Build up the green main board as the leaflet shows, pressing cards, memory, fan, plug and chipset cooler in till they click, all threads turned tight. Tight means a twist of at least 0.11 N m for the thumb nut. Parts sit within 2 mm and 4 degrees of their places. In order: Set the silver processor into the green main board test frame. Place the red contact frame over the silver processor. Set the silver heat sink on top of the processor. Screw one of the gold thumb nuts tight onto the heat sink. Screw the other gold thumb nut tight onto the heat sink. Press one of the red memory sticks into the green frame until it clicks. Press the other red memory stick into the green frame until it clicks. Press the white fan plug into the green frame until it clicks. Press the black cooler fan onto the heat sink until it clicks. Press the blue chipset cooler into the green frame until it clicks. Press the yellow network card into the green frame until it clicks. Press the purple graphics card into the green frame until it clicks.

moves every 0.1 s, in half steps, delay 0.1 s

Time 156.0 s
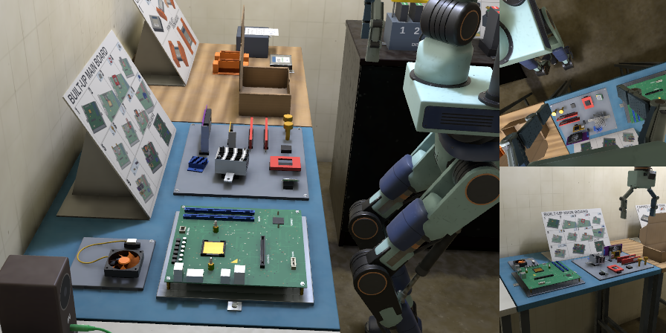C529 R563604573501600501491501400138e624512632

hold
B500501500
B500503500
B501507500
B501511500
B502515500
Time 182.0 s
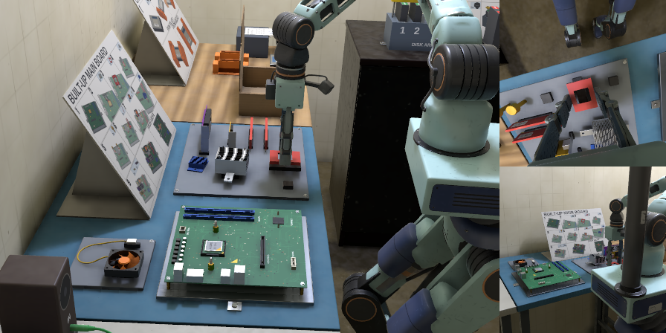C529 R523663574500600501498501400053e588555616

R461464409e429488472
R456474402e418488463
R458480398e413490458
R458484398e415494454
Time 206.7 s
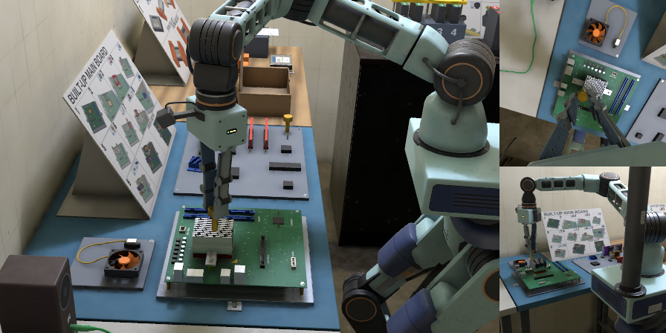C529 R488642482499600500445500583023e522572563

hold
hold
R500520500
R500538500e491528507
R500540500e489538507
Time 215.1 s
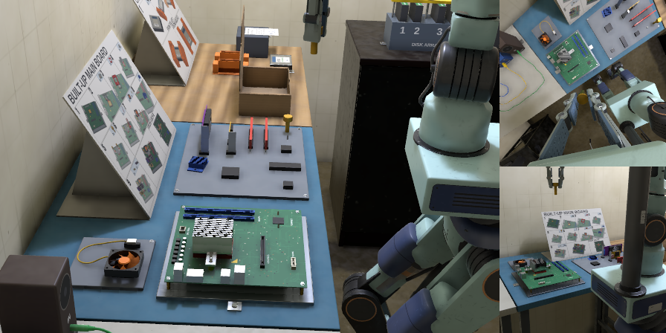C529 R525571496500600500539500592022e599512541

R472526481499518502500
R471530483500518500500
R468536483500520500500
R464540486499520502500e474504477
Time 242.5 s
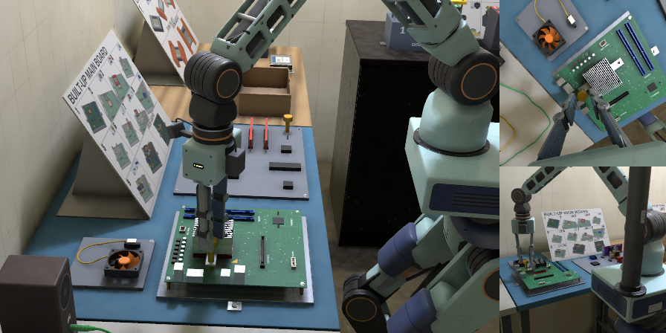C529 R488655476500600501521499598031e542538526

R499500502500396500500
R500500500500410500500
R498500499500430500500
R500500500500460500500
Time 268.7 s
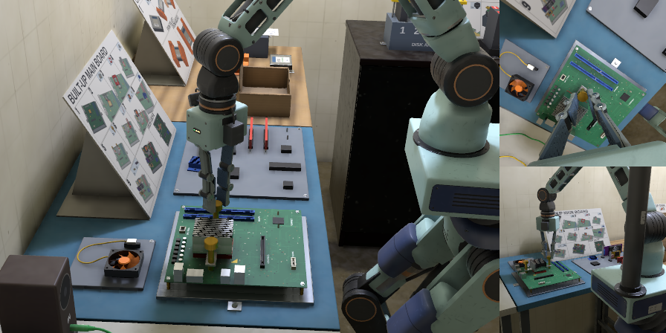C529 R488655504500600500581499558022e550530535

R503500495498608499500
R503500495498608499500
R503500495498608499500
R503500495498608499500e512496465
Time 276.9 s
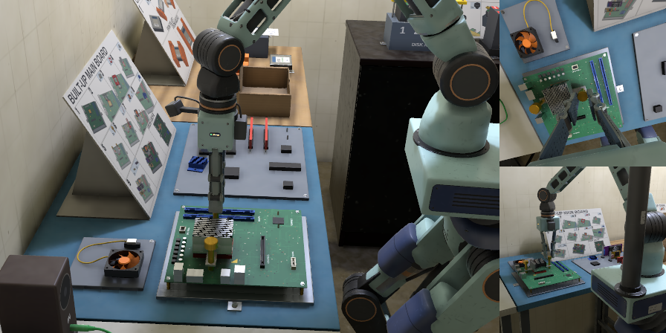C529 R488655504500600500514500599022e548532541

R502500497500608500500
R502500497500610500500
R502500497500610500500
R502500497498610499500
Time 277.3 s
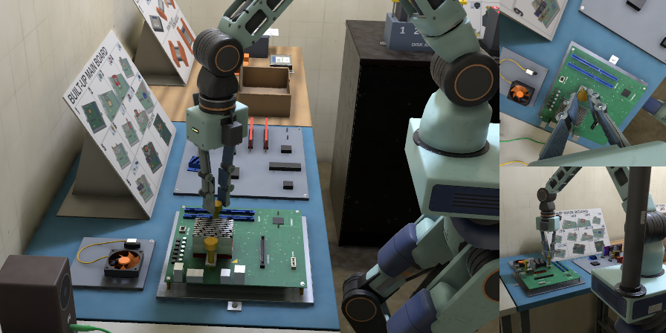C529 R488655504501600500586499550022e551530534

R504500498497608501500
R504500498500608500500e513496466
R505500496500608500500
R505500496498608499500
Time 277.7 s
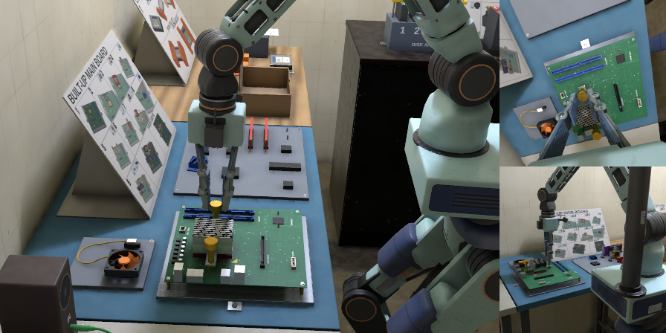C529 R488655504500600500596500473022e553529527

R505500496498608499500
R505500496499608497500
R505500496499608497500
R506500494498610496500
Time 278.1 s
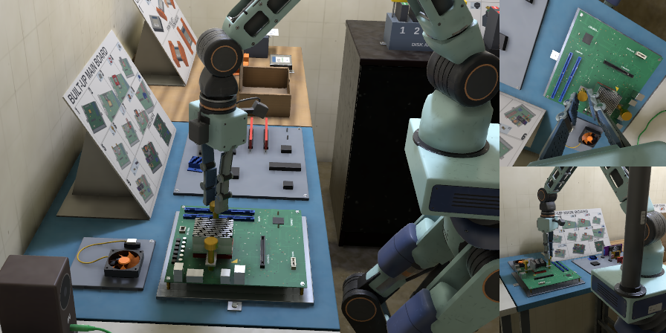C529 R488655505500600501548501412022e555529522

R506500494497610498500
R506500494498610499500e510504467
R507502492498608499500e510504464
R507502492497608498500e509506468
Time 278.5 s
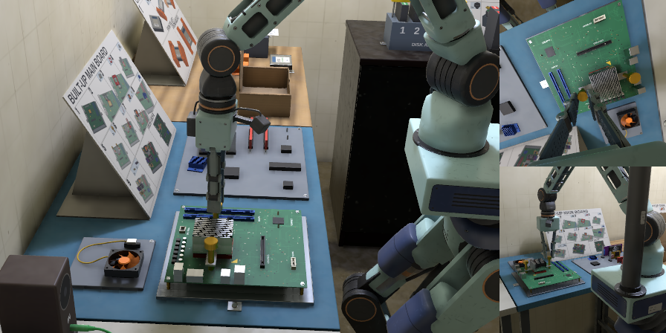C529 R488655505500600501469501405022e557530515

R507502492497606498500
R505502491497608498500
R506502490498610499500
R506502490499608497500
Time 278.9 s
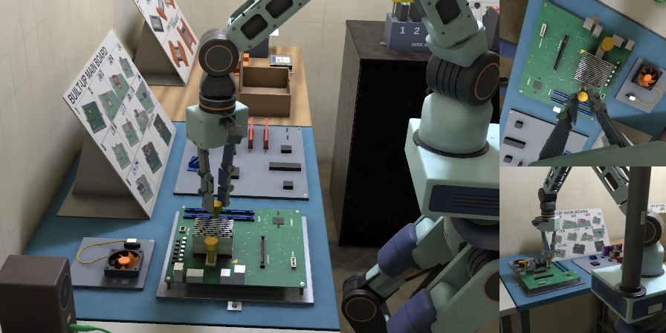C529 R488655505500600500415500447022e558531511

R506502490497606498500
R506502490497606498500
R506504490497608498500
R506504490499608497500
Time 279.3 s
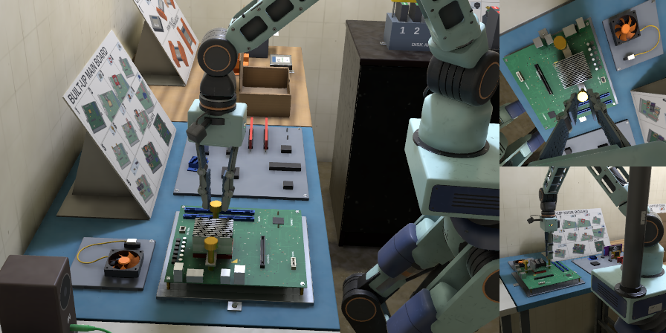C529 R488655505500600500403500524022e560533504

R504504489498606496500e507520457
R504504489498606496500
R504504489498592496500
R504504489498572499510
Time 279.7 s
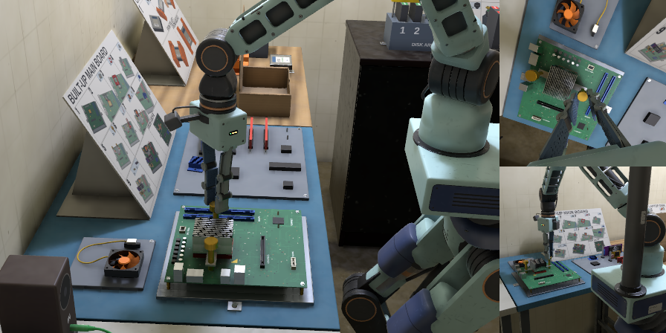C529 R488655505500600501449499586022e562537496

R504504489498540499509
R504504493
hold
R502500497498496499500
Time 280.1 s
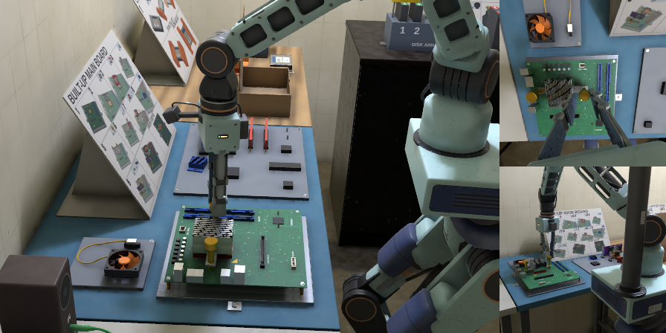C529 R488655504500600501480499598032e563539493

R502500497498474499500
R501500498498446499500
R499500497499418502500
R499500497499400502500
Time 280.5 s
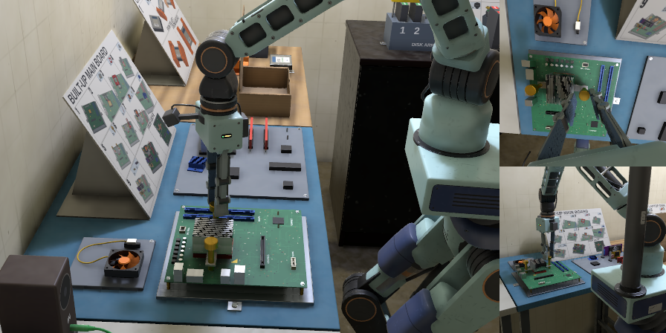C529 R489655504501600500461500592032e562537495

R499498497499394502500
R499498497500392500500
R501498498500390500500
R500498500499392502500
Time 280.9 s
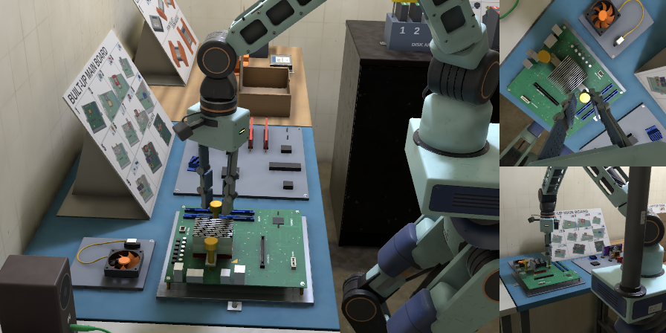C529 R489655504500600501408500540031e560534502

R500498500499392502500
R499498502500392500500
R499500502500394500500
R499500502500394500500
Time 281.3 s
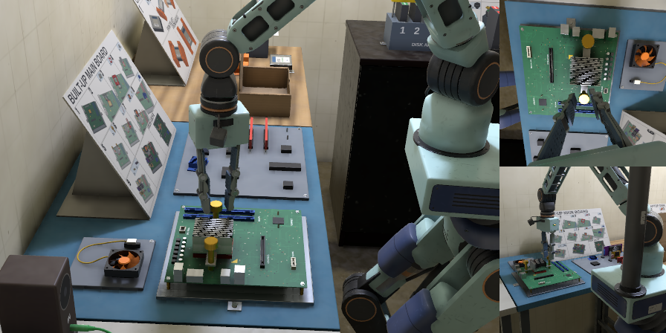C529 R489655504501600500412501452031e558531511

R500500500499392502500
R500498500499392502500
R500500500500394500500
R500500500502394501500
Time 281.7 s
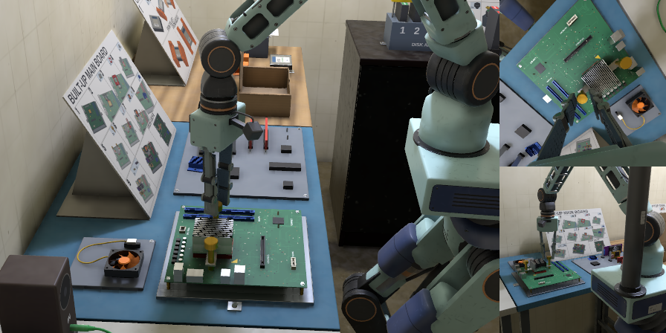C529 R489655504500600500464500407031e557530516

R499500502502392501500
R500498500500392500500e494498522
R500498500500394500500
R500500500500394500500
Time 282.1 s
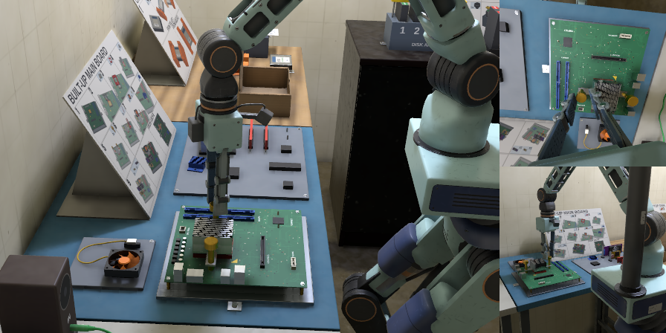C529 R489655504501600500550500414031e555529523

R500500500500394500500
R500500500500392500500
R499500502500394500500
R499500502500394500500
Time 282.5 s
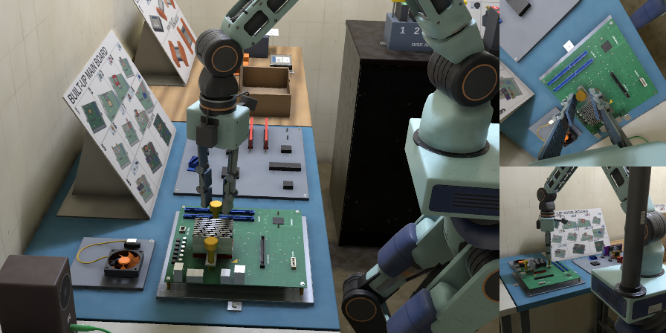C529 R489655504501600500597499476031e552530529

R500500500500394500500
R502500501499394502500
R502500501499392502500
R499500502502394501500
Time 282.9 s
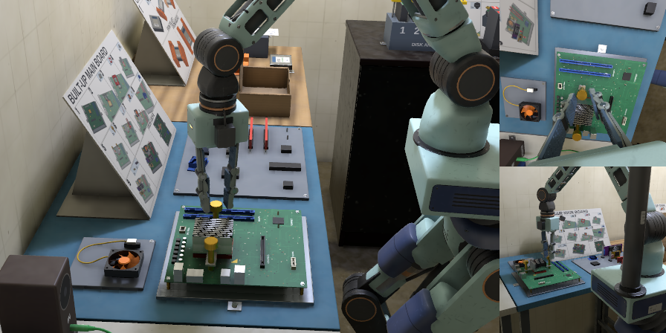C529 R489655504500600500585500553031e551530536

R500500500502394501500
R500500500500394500500
R500500500500394500500
R497500501500396500500
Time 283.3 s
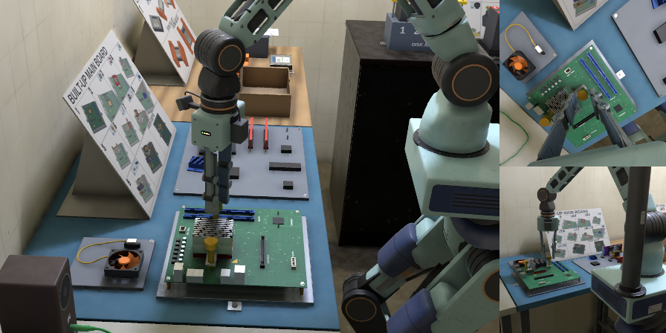C529 R489655504500600500521500598031e548532542

R500502500500410500500e490508520
R499500502500430500500
R500500500500460500500
hold
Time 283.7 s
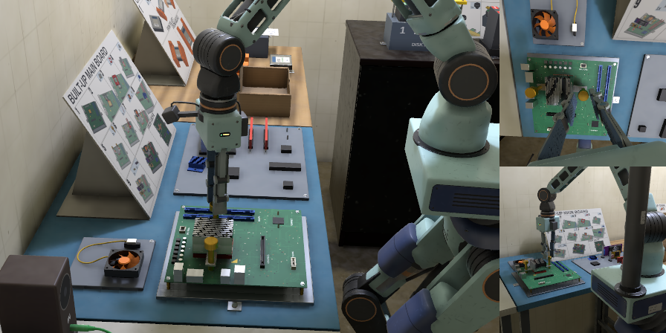C529 R489655504500600500462500592031e547533546

hold
R500500500500500500487
hold
hold
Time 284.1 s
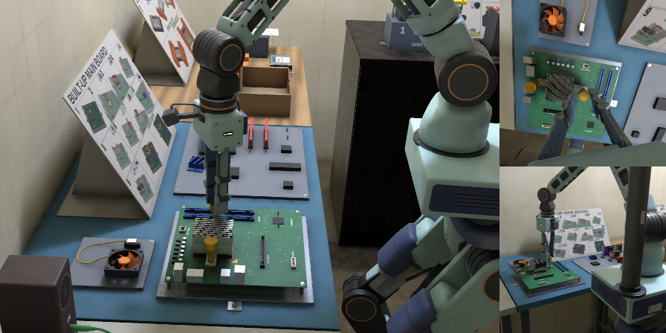C529 R488655504500600500459500591029e547533546

hold
hold
hold
R502500497500500500495
